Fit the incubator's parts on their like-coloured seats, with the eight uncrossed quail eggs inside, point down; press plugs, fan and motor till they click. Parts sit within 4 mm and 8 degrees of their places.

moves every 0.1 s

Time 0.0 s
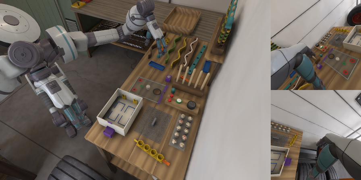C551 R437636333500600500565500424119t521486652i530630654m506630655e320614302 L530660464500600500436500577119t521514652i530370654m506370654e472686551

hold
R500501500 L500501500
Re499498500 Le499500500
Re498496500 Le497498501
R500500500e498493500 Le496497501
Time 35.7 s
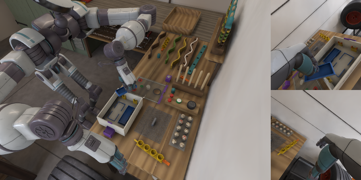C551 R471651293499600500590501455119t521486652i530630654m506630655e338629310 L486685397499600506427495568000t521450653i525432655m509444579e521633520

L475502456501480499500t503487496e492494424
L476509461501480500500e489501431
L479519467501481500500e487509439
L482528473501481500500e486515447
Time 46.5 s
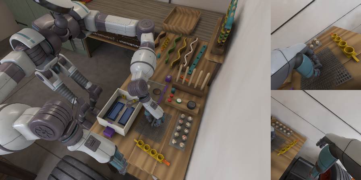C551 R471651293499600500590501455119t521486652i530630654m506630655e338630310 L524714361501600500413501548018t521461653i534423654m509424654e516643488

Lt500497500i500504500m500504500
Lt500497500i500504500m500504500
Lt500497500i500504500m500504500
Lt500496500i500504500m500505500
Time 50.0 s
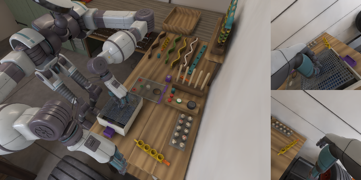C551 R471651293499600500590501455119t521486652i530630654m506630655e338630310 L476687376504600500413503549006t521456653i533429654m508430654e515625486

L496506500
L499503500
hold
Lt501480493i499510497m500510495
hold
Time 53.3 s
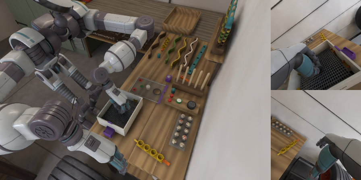C551 R471651293499600500590501455119t521486652i530630654m506630655e338629310 L476705376506600498413506548006t521456652i534429654m509429654e515636485

L499500500500499499500
hold
L500502500500500500500
L500504500
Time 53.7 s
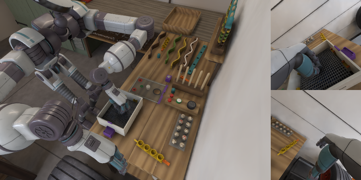C551 R471651293499600500590501455119t521486652i530630654m506630655e338629310 L475705376506600498412506548006t521456652i534429654m509429654e515636485

L500504501
L500502500
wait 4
L500501500
hold
hold
Lt501490497i499505498m499506497
Lt500501500i500501500m500501500
Li500499500m500499500
Li500499500
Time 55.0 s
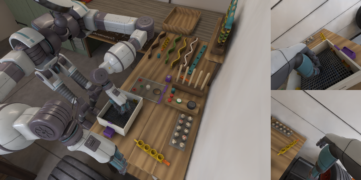C551 R471651293499600500590501455119t521486652i530630654m506630655e338629310 L476706376506600497412506548010t521458653i534428654m509428654e515637485

Lt500500499i500499500m500499500
Lt500501500i500499500m500499500
L500501500t500505500i500494500m500494500
Lt500506501i500493500m500492500
Lm500494500
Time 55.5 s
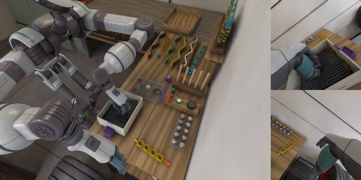C551 R471651293499600500590501455119t521486652i530630654m506630655e338629310 L475706377506600498412506548021t521463653i534422654m509422654e515637485

Lt500501500i500498500m500498500
hold
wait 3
L500489500e500491500
L501477502500501500500t500502500i500498500m500498500e501484504
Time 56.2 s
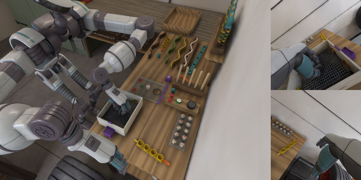C551 R472651293499600500590501455119t521486652i530630654m506630655e338629310 L476704376506600497412507548022t521463653i534421654m509421654e515636485

L505468508500506500500t500506500i500494500m500494500e504479517
L510467515500512500500t500509500i500491500m500491500e509481535
L519472524500517501500t500511500i500489500m500489500e511484552
L527480530500519501500t500511500i500489500m500489500e511490564
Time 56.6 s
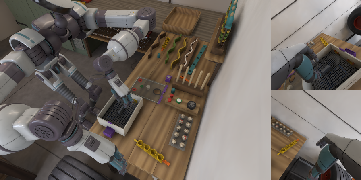C551 R471651293499600500590501455119t521486652i530630654m506630655e338630310 L481692383506600497423506563043t521473653i534410654m509410654e518628497

L534487533501519501500t500510500i500491500m500491500e510494573
L537492535501520501500e505497574
L538495536500520501500e501502575
L540498537500519502500e497505573
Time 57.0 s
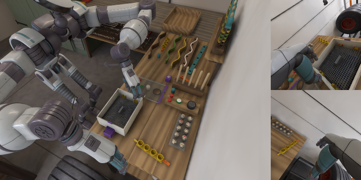C551 R471651293499600500590501455119t521486652i530630654m506630655e338629310 L496688397504600497443505582057t521481653i534403654m509403654e521626526

L542501537501519502500e494505568
Re499498500 L544501537501519501500e491504562
L543503537501519501500e489506556
L544500537500519501500e487502550
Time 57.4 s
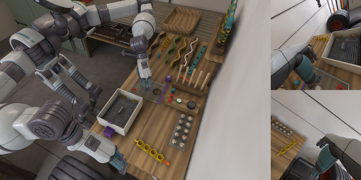C551 R472651293499600500590500455119t521486652i530630654m506630655e338629310 L513689413502600497468503595058t521481653i534403654m509403654e517628552

Re500501500 L542505538501519501500
L544502537500519500500
L543505536501519500500
L543503535501519500500e493511519
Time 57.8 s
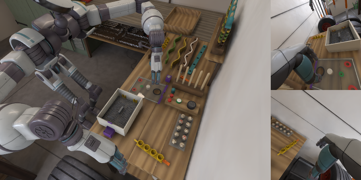C551 R471651293499600500590500455119t521486652i530630654m506630655e338629310 L531690428501600498494502600058t521481653i534403654m509403654e513632567

L541507535501520500500e495512513
L541507534501520500500e497512508
L540509533502520500500e500513500
L538512530502519500500e502513495
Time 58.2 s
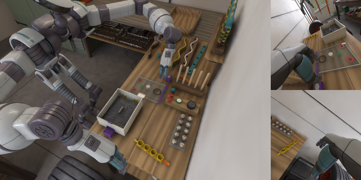C551 R471651293499600500590501455119t521486652i530630654m506630655e338629310 L548693442501600498522501598058t521481653i534403654m509403654e511638571

L533514525501518500500e504511491
L527517520501516500500
L518515512502512499500
L511512506502507499500
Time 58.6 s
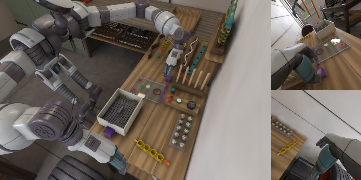C551 R472651293499600500590501455119t521486652i530630654m506630655e338629310 L558699449500600499541501591058t521481653i534403654m509403654e513642567

L505509502501504499500
L501506501
L500503500
hold
hold
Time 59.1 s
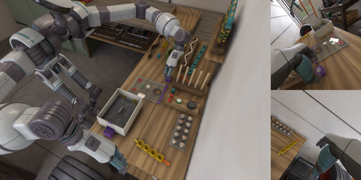C551 R471651293499600500590501455119t521486652i530630654m506630655e338629310 L558701450501600500543500590058t521481653i534403654m509403654e513644566

hold
hold
L500508500
L500517500
L500523500e501507497
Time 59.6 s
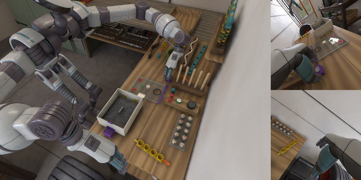C551 R471651293499600500590501455119t521486652i530630654m506630655e338629310 L558706449501600500543500590058t521481653i534403654m509403654e513645566

L500522500e500505499
L500518500
L500513501
L500506500
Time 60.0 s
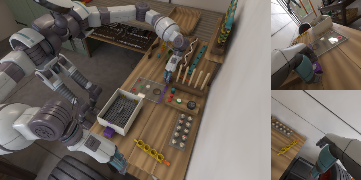C551 R471651293499600500590501455119t521486652i530630654m506630655e338629310 L559712450501600500543500590058t521481653i534403654m509403654e513647565

hold
L500500500
Lt500497500i500502500m500501500
Lt500494500i500505500m500505500
Lt500491500i500508500m500508500
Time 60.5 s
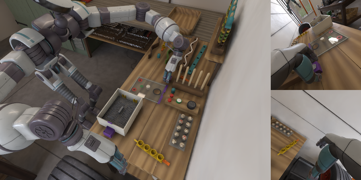C551 R471651293499600500590501455119t521486652i530630654m506630655e338629310 L559713450501600500543500590051t521478653i534406655m509406654e513648565

Lt500489500i500510500m500511500
Lt500501500i499500500m499500500
Lt501492499i499504499m500504499
Lt502477494i498511497m499510496
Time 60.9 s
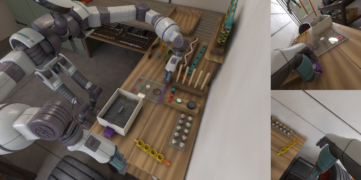C551 R471651293499600500590501455119t521486652i530630654m506630655e338629310 L559713450501600500543500590039t521471653i533412654m509412654e513648565

Lt504461487i498520495m499519493
L500498500t504462487i498520495m499519494
L500491500i498521495m499519494
L500484500t504463487
